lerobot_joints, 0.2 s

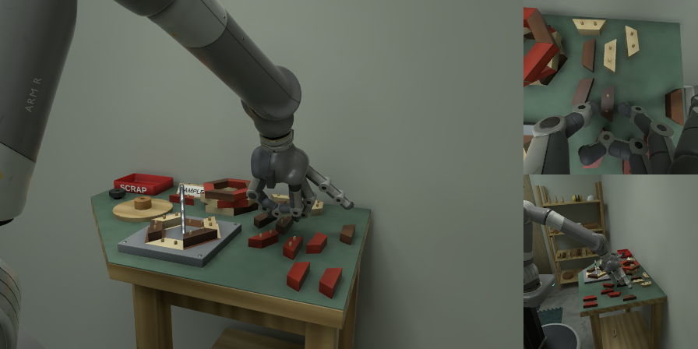R joints 24 14 24 108 -5 41 55, 651 15 45, 40 14 -90, 33 -94 0, 32, tips 0 -33 176, 30 126 155, 0 23 178, -30 -25 119. Torso joints 589. Camera -18 -446 336, 76 60 -25, 62 -78 1
{"j1.pos": 24.0, "j2.pos": 13.6, "j3.pos": 24.0, "j4.pos": 108.4, "j5.pos": -5.1, "j6.pos": 41.3, "j7.pos": 54.7, "grip.pos": 21, "thumb_x.pos": 0.0, "thumb_y.pos": -32.8, "thumb_z.pos": 175.7, "index_x.pos": 30.3, "index_y.pos": 126.4, "index_z.pos": 155.2, "middle_x.pos": 0.0, "middle_y.pos": 22.5, "middle_z.pos": 178.2, "ring_x.pos": -30.3, "ring_y.pos": -25.4, "ring_z.pos": 119.3, "t1.pos": 588.5}

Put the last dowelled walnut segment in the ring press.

{"j1.pos": 23.8, "j2.pos": 14.4, "j3.pos": 23.9, "j4.pos": 109.3, "j5.pos": -4.8, "j6.pos": 39.3, "j7.pos": 55.1, "grip.pos": 21, "thumb_x.pos": 0.0, "thumb_y.pos": -32.8, "thumb_z.pos": 175.8, "index_x.pos": 30.3, "index_y.pos": 126.6, "index_z.pos": 155.8, "middle_x.pos": 0.0, "middle_y.pos": 22.4, "middle_z.pos": 177.8, "ring_x.pos": -30.3, "ring_y.pos": -25.2, "ring_z.pos": 119.3, "t1.pos": 588.6}
